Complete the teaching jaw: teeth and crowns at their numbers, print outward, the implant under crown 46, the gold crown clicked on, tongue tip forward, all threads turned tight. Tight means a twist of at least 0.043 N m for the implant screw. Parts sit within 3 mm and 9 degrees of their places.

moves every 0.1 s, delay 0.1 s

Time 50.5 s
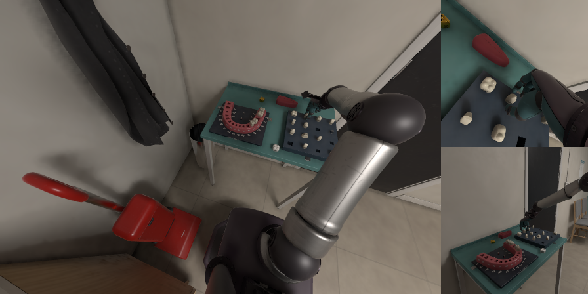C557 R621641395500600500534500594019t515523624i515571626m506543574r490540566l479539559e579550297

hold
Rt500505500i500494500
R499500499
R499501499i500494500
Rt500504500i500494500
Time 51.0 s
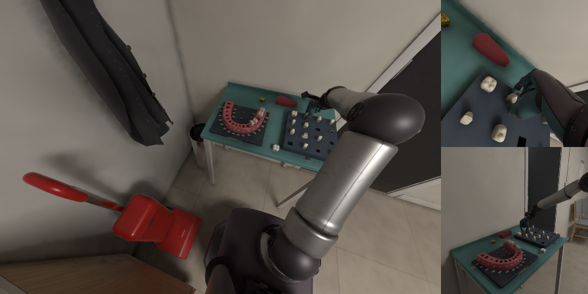C557 R621641395500600500534500594012t515527624i515566626m506543574r490540566l479539559e579550297

Ri500494500
R500497499t500504500i501493499
R500488499t500504499i501494498
R499476499t501511497i502488496m500500497r500500497l500500498
R494459497500499500500t502518494i503482493
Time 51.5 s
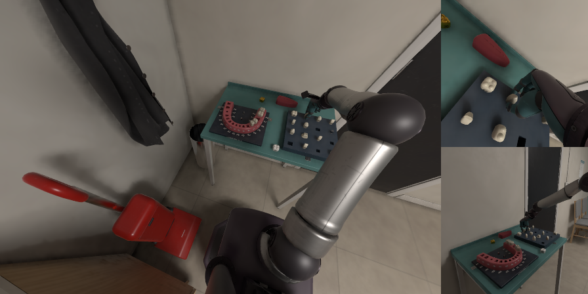C557 R621640395500600500534500594009t515528625i516562626m506543574r490540566l479539559e579550297

R484449495500497500500t502519494m500500497r500500497l501500497
R464454490500492500500t501514496i502486496m500500497r500500497
R444466486500488500500t500508498i500491498m500500497r500500497l501501498
R429481482500485500500m500500497r500500497l500500498
R422490481500484500500m500500497r500500497l500500498
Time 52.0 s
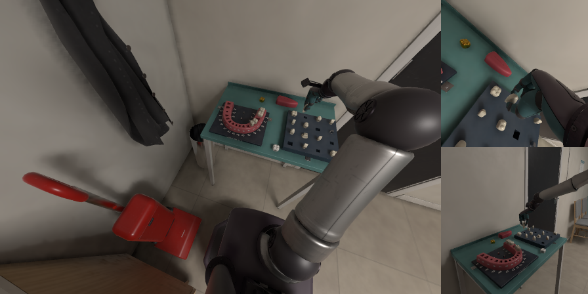C557 R608623392500600500525500597008t515530624i515562626m507544569r490540561l479540555e573542289

R421496480500483500500i502490497m500500497l500500498
R421497479499483500500m500500497r500501497l500501498
R421497479499483500500m500500497l500501498
R421497479499483501500t501509498i501491497l500501498
R421497480500484501500m500501498r500501499
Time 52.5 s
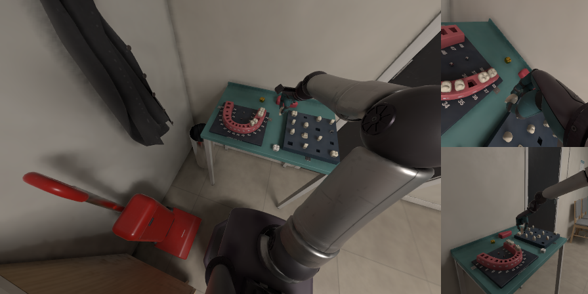C557 R574621384501600500500500600008t515529624i516561626m507544565r490541557l479541552e564534278

R422497480500484501500l500501499
R428498481500485500500r499501499
R437501483500486500500r499501499
R454510487500490500500
R471520492500494501500
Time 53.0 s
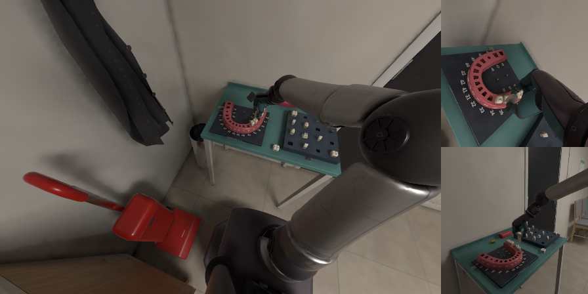C557 R544621377500600500478500598009t515529624i515561626m507545563r490542556l478542551e557530272

R486527495500497501500
R495526498
R499518498
hold
hold
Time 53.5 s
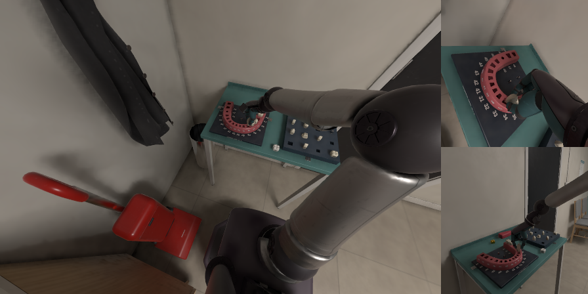C557 R538630376500600500474500597009t515529624i515561626m507545563r490542556l478542551e557532275

hold
hold
hold
R501499499
hold
R502499499
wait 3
R499501500500501500500
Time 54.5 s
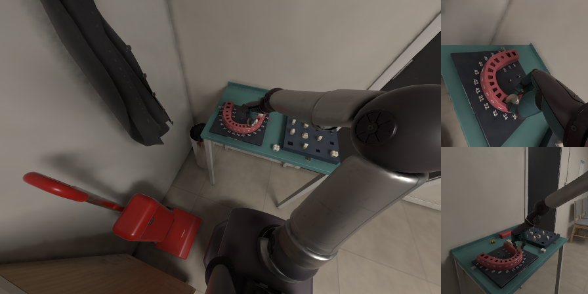C557 R539631376500600500475500597009t515529624i515561626m507545563r490542556l478542551e558532276

R498503501500502500500
R498509500
R499513500
R501514499
R501512499t501507498i501494498
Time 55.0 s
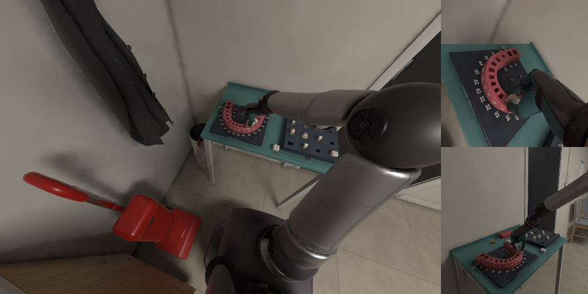C557 R538634376500600500476500597009t515529624i515561626m507545563r490542556l478542551e557532277

R501508499t500502499i500498499
Rt500499500i500501500
R500499499t500497500i500503500
R500495499t500495500i500505500
R501485499t500493500i500508500m500500502r500500503l501498502
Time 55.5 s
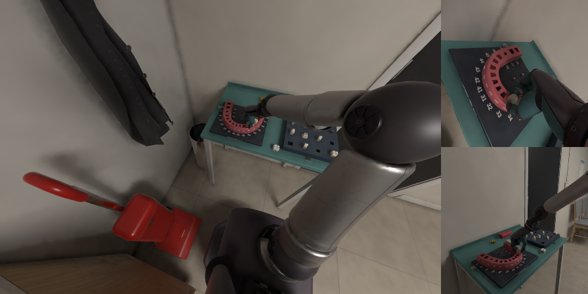C557 R538637376500600500476500597012t515527624i515564626m507545563r490542556l478542551e557533279

R503477499500501500500t500497500i500506500m500499507r500499504l500499503
R516471500500503500500m500499509r500498507l501498506
R533473501500505500500t500502500r500500504l500499504
R554481503500508500500m499500504r500500503
R568490504500510500500i500499500r500500502l500500502
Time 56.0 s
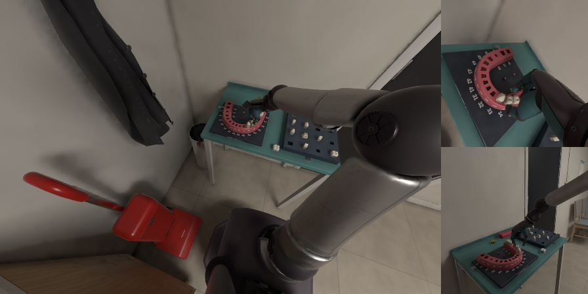C557 R545627377500600500480500598019t515523624i515571626m507544572r490541563l478540557e557531275

R576497504500511500500m500500502r500500502
R579500504500511500500r500500502
R579501504500511500500m500500501l501500501
R579500505500512500500r500499501l501500501
R579501505500512500500
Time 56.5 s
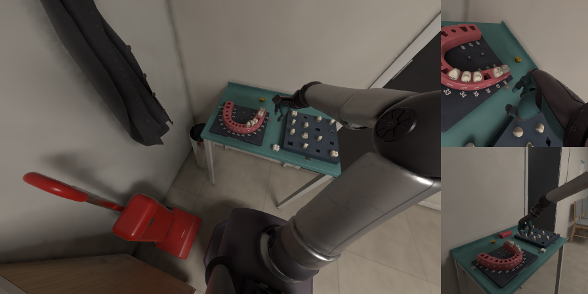C557 R576627379500600500496500600018t515524624i516570626m506543574r490541565l479539559e565533275

R579501505501512499500r500499501
R580501505501512499500
R579500505500512499500
R579500505500511500500
R579501504500511500500
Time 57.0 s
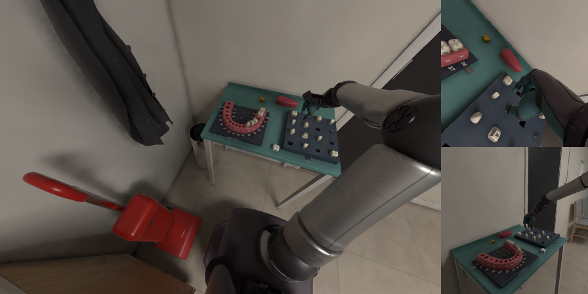C557 R610627381500600500513500599017t515524624i516570626m506543574r490540566l479539559e576538280

R579501504500512500500
R578501505500512499500t500501500i500498500
R571503505501511499500i500499500
R562508503501509499500
R544519502501507500500
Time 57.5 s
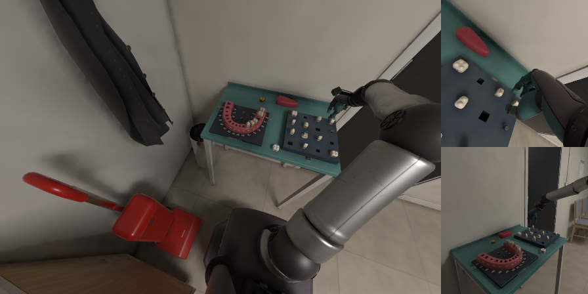C557 R639628384500600499528501596016t515525624i516569626m506543574r490540566l479539559e588548287

R526529501
R511533500
R503529499
R500519499
hold
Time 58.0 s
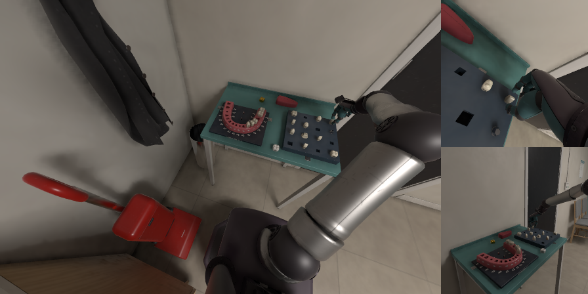C557 R651640384500600500534500594016t515525624i516569626m506543574r490540566l479539559e595556291

hold
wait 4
R498499499
hold
hold
hold
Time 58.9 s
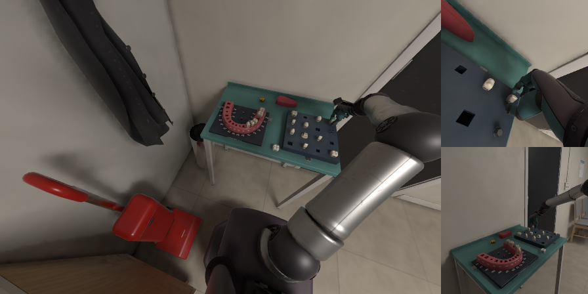C557 R651641384500600500534500594016t515525624i516569626m506543574r490540566l479539559e596556291

hold
R499500500t500504500i500494500
R499501500
Rt500504500i500494500
R500501499t500504500i500493500
Rt499504500i500494500
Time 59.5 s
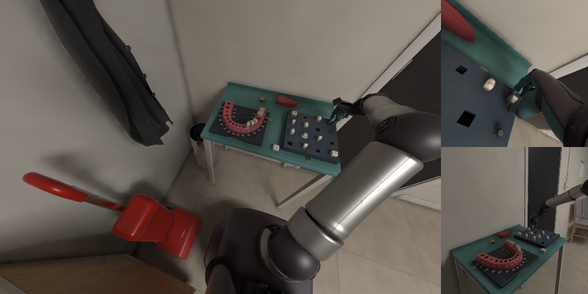C557 R651641384500600500534500594009t515529624i516563626m506543574r490540566l479539559e596556291

R500497499i500493499
R500487499t500504499i501494498
R498475499t501511496i502488495m500500497r500500497l500500498
R491458498t502518494i503482493
R480448498500499500500t502519494m500500497r500500497l501500497
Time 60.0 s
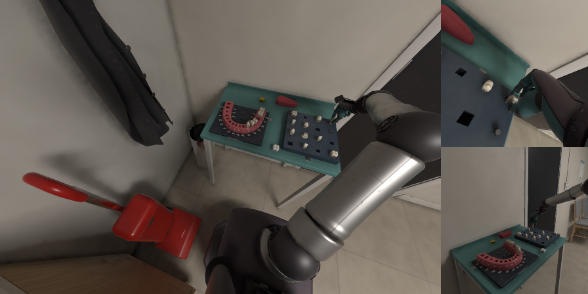C557 R651637384500600500534500594006t515530624i516559625m506544573r490540565l479540558e595555291

R458454496500497500500t502519494i503483493m500500497r500500497
R438469494499495500500m500500497r500500497l501501498
R423484493499494500500m500500497r500500497l500500498
R418492493500494500500m500500497r500500497l500500498
R416496492500494500500
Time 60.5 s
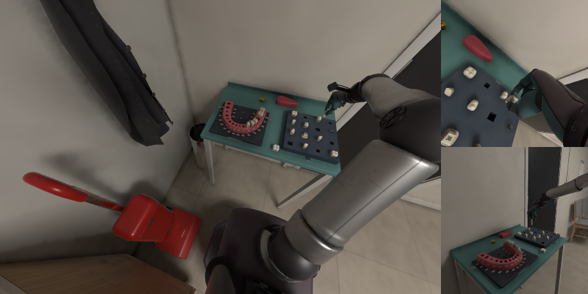C557 R633622383500600500530500596005t515530624i516558625m506544569r490540561l479540555e583543285

R416498492500494500500m500500497r500501497l500501498
R416498491500494500500
R416498492500494500500m500500497l500501498
R416498492499494500500
R416498492499493500500t503519494m500501498r500501499l500501499
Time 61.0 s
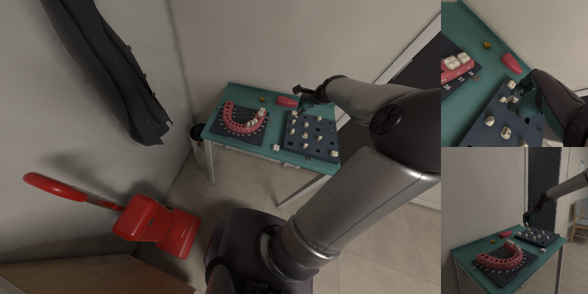C557 R597621380501600500521500598005t515531624i516558625m506544565r490541557l478541552e566534277

R417498491500493500500
R417498491500494501500
R417498492500494501500r499502499
R418498492500494501500
R422498493500494500500
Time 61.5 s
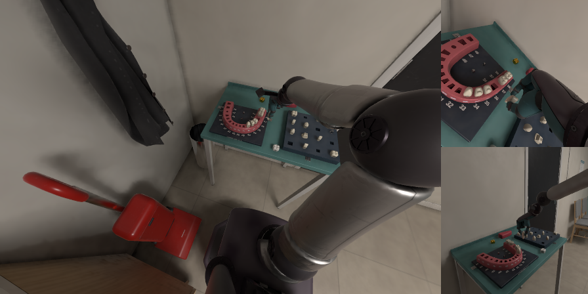C557 R558621377500600500511500599006t515531624i516558625m506545563r490542556l478542551e553530271

R430500493500495500500
R447509494500496500500
R466519495
R483526497
R494526498500499501500
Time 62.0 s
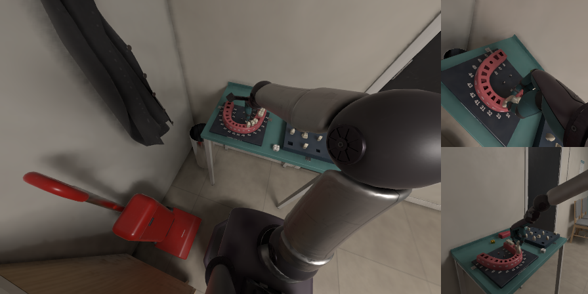C557 R534625375501600500505500600006t516531624i516558625m506545563r489543556l478542551e546530270

R499518499
hold
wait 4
R501499499
R502499499
hold
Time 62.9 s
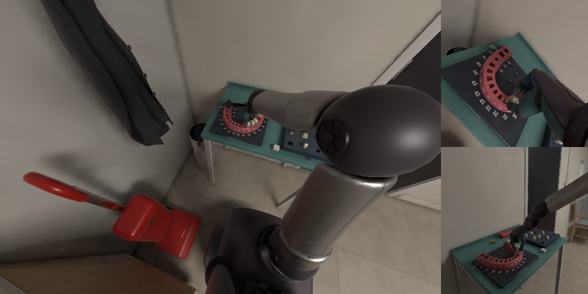C557 R533631375500600500504500600006t516531624i516558625m506545563r489543556l478542551e545531274

hold
hold
R500501499
R500504500
R500509500
R500512500
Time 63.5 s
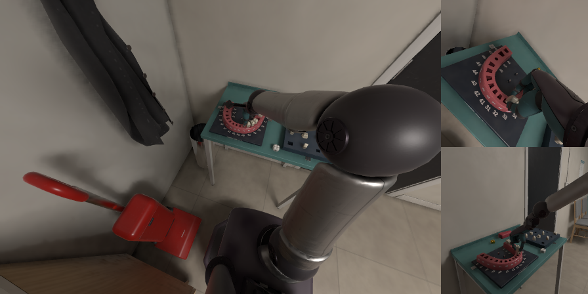C557 R533631375500600500504500600006t516531624i516558625m506545563r489543556l478542551e545531274

R500513499
R500512498t502515496i502487496
R500508498t501505499i501496499
Rt500499500i500501500
R501499499t500496500i500502500
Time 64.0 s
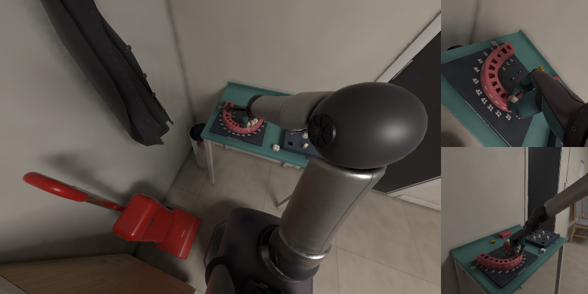C557 R533636376500600500504500600006t516531624i516559626m506545563r489543556l478542551e544532277

R501495499t500495500i499504500
R501484499t500494500i499508500m500498503r500498504l501498503
R504475499500501499500t499497500m500499503r500499504l500499503
R520471502500503499500t499500500m500499508r500498507l501498506
R540475504500505500500t500501500l500499503
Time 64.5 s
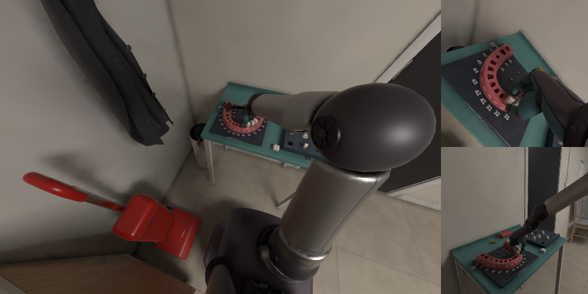C557 R533633376500600500505500600016t515524624i515567626m506544565r490541559l478540553e544531275

R562484507500508500500t500501500m500500504r500500504l500500503
R576493509500509500500m500500502r500500502l500500502
R582499510500510500500m500500502r500500502l501499502
R584502510501511500500l501499502
R585501509501511500500m500500502r500500501
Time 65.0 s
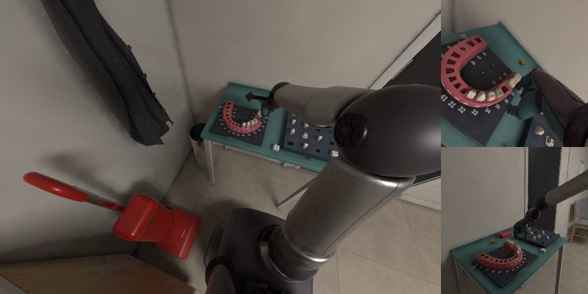C557 R557627379500600499515501599016t515525624i515569626m507543572r490541565l478539558e552531275

R585502509501511500500r500500501
R581503509500510500500
R573507508500509500500
R553517505500507500500
R533528502
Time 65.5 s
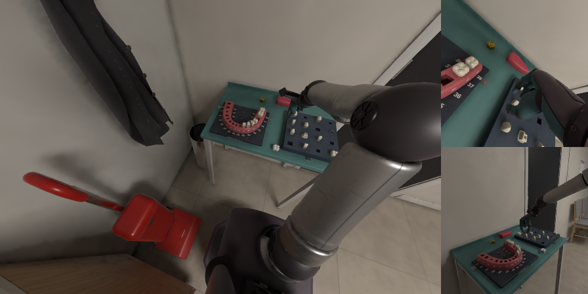C557 R589628383500600500529500596016t515525624i515569626m507543573r490541566l479539560e563535281

R516534500
R506531500501501499500
R502521499
hold
hold
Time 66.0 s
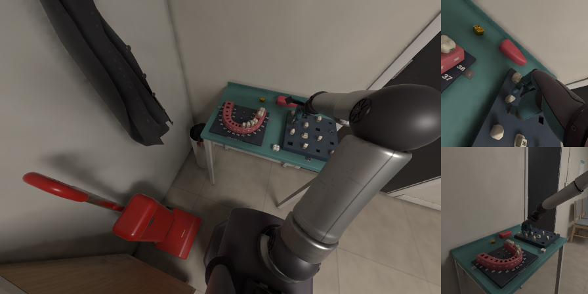C557 R600639384500600500534500594016t515525624i515569626m507543573r490541566l479539560e568540288

R500500499
hold
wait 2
R499500499t500505500i500493500
R499500500
R499501500i501493500
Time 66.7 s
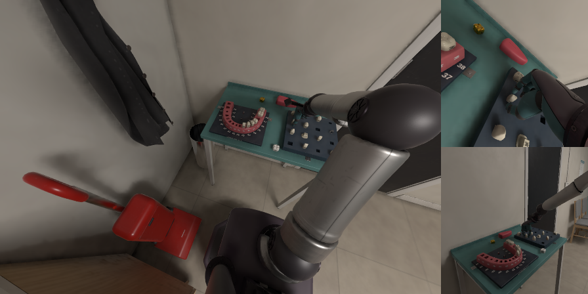C557 R600641384501600500534500594012t515527624i515566626m507543573r490541566l479539560e568540288

Rt500504500i501493500
R500500499t500504500i501493500
R500497499t500499500i500497499
R500488499t500507498i501492497r500500499l500500499
R499476499t501514495i502485494m500500497r500500497l501500497
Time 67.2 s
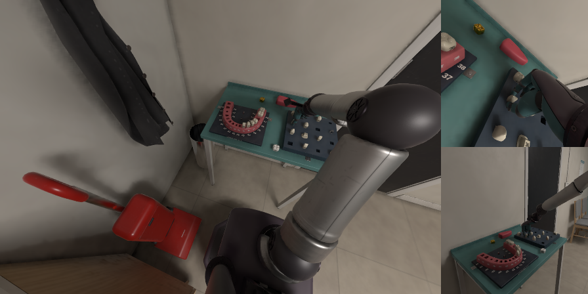C557 R600641384501600500534500594006t515530625i516560627m507543574r490541566l479539560e568540288

R493459498t502520494i503482493
R483449497m500500497r500500497l501501497
R462454494500499500500i503481493m500500497r500500497l501501497
R442467492499498500500t502518494m500500497
R427482490499497500500m500500497r500500497l500500498
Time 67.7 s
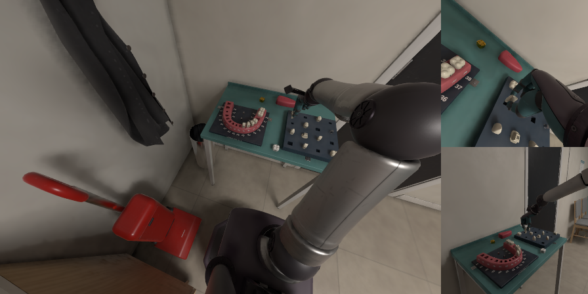C557 R595626384501600501534499594004t515532624i516559626m507543570r490540562l479540556e562535281

R421490490500497500500m500500497r500501497l500500498
R420495489500497501500
R419496489500497501500m500500497r500501497l500501498
R419497489500497501500
R420497489500497500500
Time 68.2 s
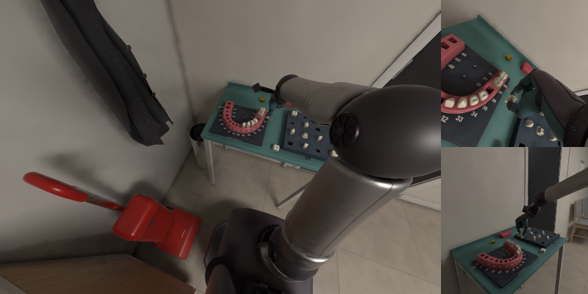C557 R559621380500600500529500596004t515531624i516558626m507544565r490541557l479540552e549531274

R426498489500497500500m500501498r500501499l500501499
R434500490
R452509493500498500500
R469519495
R485526497
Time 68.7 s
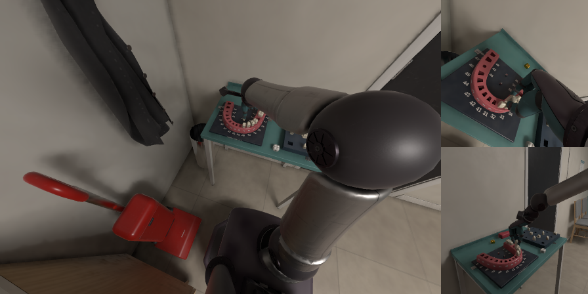C557 R531622377501600500526500597005t515531624i516558626m507545563r490542556l478541551e540530271

R494526498
R499518498500500501500
hold
hold
R501500499
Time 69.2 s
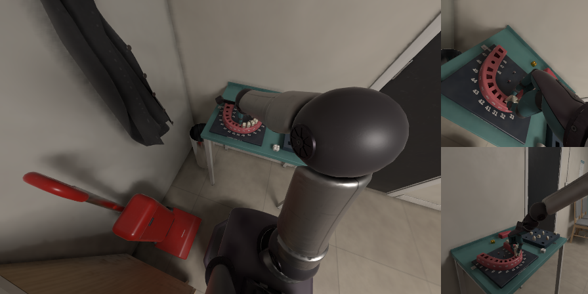C557 R528630376500600500526500597005t515532624i516558626m507545563r490542556l478541551e537532274

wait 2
R500501500
R500503501
R501509501
R501513500
R501514499
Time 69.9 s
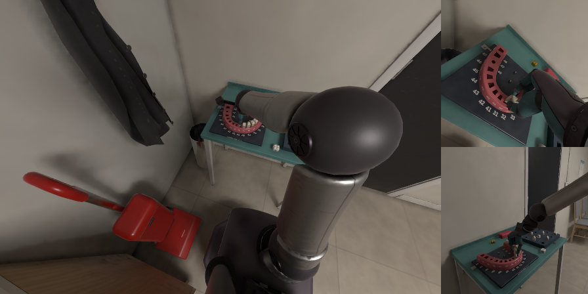C557 R528631376500600500526500597005t515531624i516558626m507545563r490542556l478541551e537532276

R500512499t501514496i502486495
R500508499t501505499i501495499
Rt500499500i500501500
R501500499t500497500i500503500
R501495499t500495500i499505500
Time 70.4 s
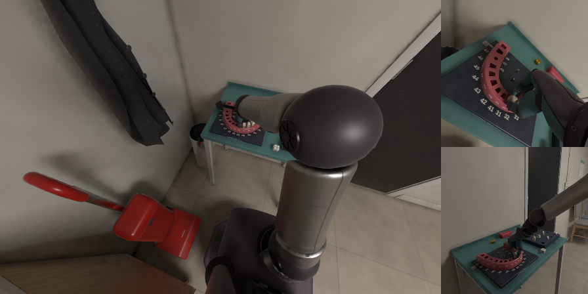C557 R528637377500600500526500597007t515530624i516559626m507545563r490542556l478541551e535533278

R501486499t500493500i499510499m500500502r500499502l500500503
R503477498t500496500i499507500m500499507r500498506l500499503
R515471496t500499500m500499505r500500505l501498506
R532472493500501500500t500502500r500499503l500499504
R551481489i500499500m499499504r500500502l500500503
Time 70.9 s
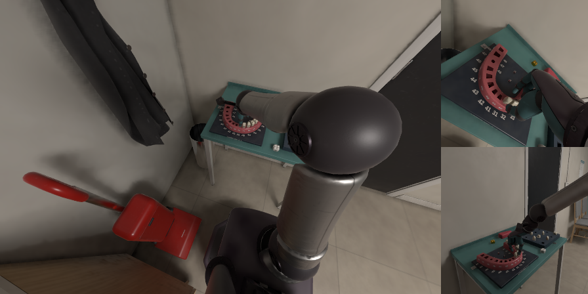C557 R530631376500600500526500597017t515524624i515569626m507544568r490541561l478540554e538532275

R565491486500502500500r500500502l500500502
R573498484r500500502
R576500484500502500500m500500502r500500502
R577501483500502500500m500501502r500500502l501500501
R577500483500502500500
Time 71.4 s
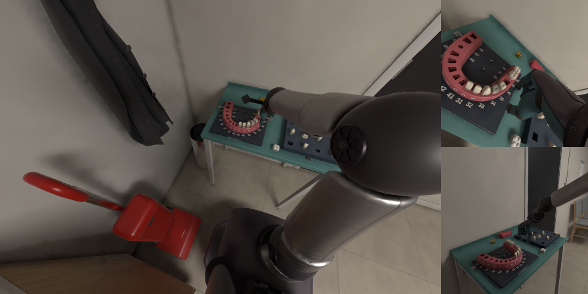C557 R556627371500600500528500596015t515526624i515569626m506542572r490541564l478540558e547529268

R577501483500502500500r500500502
R577500484500502499500m500501501l500499501
R577500484500502499500
R577501484500502500500
R577501483500502500500
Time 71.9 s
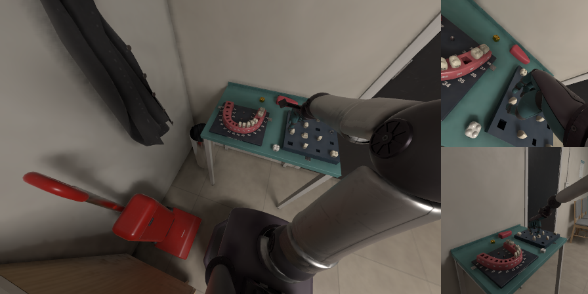C557 R588627365500600500531500595015t515526624i515569626m506543574r490541566l479539560e558529267

R576501483501502500500
R570504484
R560509486
R542519491500501500500
R524529494
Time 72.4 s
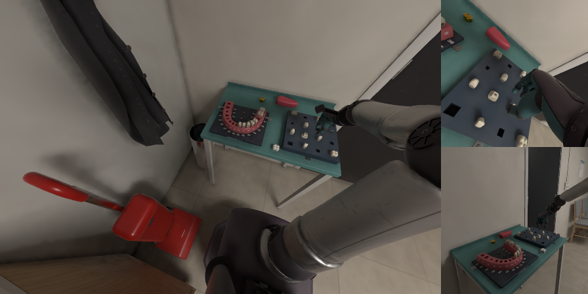C557 R618629358500600500533500594015t515526624i515569626m506544574r490541566l479539560e572532267

R510532497
R503529498
R500518499
hold
hold
